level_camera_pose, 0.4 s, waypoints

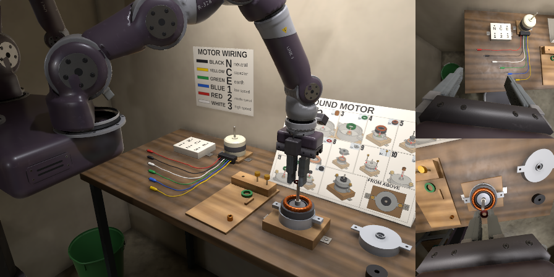R 197 414 738, -2 100 -1, 79 1 -62, 17. L -374 278 1151, 39 87 31, 64 -1 -77, 94. Base. Camera 571, -2 37 93, 100 5 0
R549603435498600499579501438017 L406569538539587531564499423094 B500500500

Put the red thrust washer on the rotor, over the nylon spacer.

R551603437499600499579501438015
